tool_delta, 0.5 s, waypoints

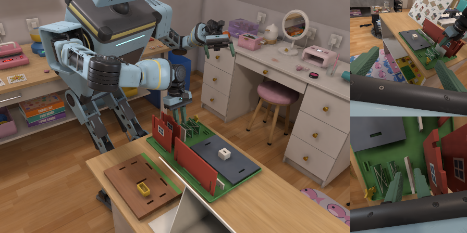R 47 692 959, 16 97 -20, -80 1 -60, 23. L 237 528 1291, 9 31 -95, -99 9 -7, 110. Base. Camera 1551, 2 57 82, 100 -4 0

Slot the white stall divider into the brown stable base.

R495500526499500500500 L500500500
